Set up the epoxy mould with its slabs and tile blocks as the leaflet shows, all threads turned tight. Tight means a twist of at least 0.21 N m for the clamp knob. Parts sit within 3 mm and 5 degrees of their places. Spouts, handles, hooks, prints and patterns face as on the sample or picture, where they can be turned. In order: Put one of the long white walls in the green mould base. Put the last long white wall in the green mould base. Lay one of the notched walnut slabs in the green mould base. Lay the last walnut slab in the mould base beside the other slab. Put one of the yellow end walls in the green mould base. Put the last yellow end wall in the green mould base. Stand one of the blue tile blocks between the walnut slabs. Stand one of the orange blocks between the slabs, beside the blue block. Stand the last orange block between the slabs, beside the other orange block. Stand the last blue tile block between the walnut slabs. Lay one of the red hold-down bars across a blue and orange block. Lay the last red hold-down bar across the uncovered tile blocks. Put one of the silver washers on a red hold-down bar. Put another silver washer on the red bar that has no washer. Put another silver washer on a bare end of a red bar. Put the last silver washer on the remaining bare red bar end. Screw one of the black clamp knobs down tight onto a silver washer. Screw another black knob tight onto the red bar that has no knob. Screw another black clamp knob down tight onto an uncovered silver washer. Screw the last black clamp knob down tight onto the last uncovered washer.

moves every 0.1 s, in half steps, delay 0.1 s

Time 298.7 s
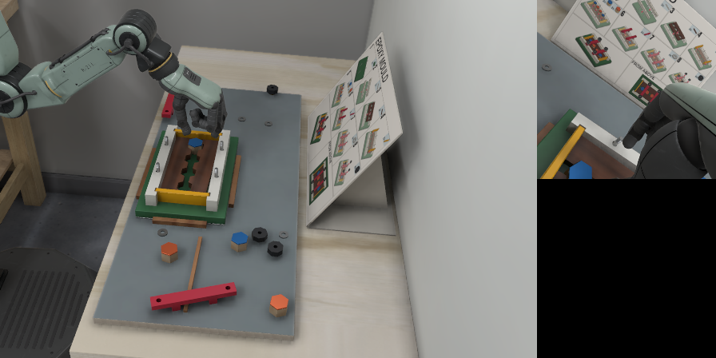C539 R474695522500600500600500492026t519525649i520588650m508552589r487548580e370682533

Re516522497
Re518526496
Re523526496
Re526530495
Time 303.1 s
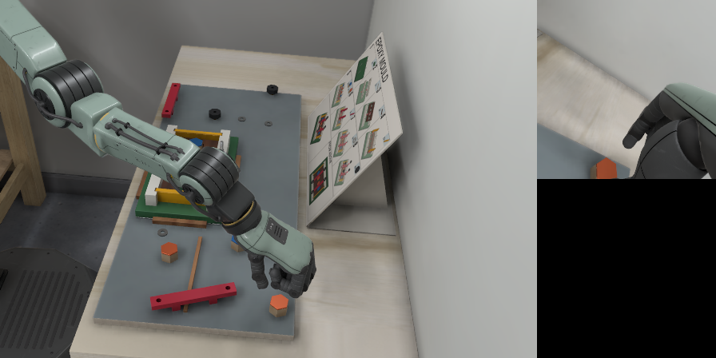C539 R516704421500600500598500480026t519525649i520588650m508552589r487548580e420647477

R500538500t500502500i500498500
R500526500t500506500i500494500
R500514500
Rt500505500i500494500
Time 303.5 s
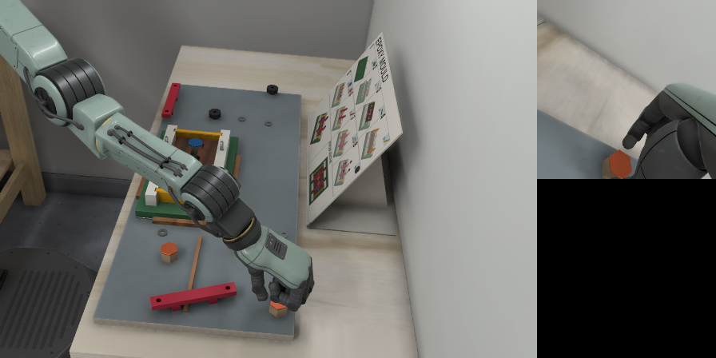C539 R517712421500600500598500479023t519527649i520586650m508552589r487548580e420647477

Rt500504500i501494500
Rt500504500i501494500
Rt500505500i501494500
Rt500503499i500496499
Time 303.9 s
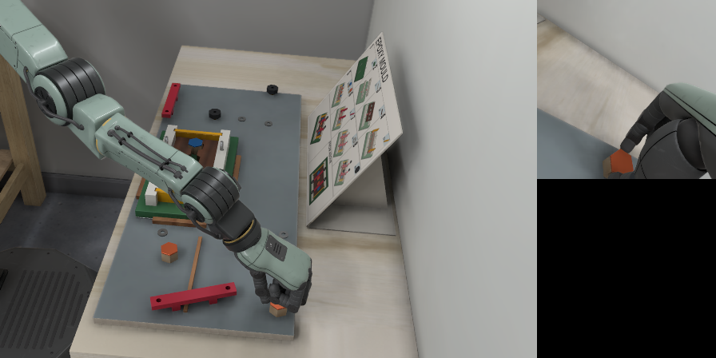C539 R517713421500600500598500479015t520532649i521579651m508552589r487548580e420647477

Rt501507498i501493498m500500497r500500497
Rt501510497i501489497m500500496r500500496
Ri501490497
Rt501512497i501489497m500500496r500500497
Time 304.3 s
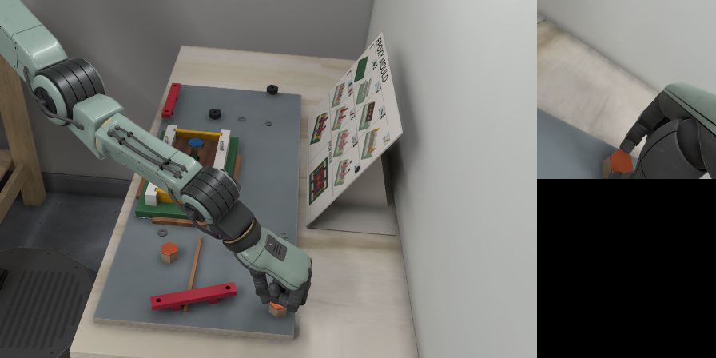C539 R517713421500600500598500479013t520533649i521578650m508552587r487549577e420647477

Rm500500496r500500497
R500496500m500500496r500500497
R500478500t501511498m500500496r500501497
R500456500m500500496r500501497
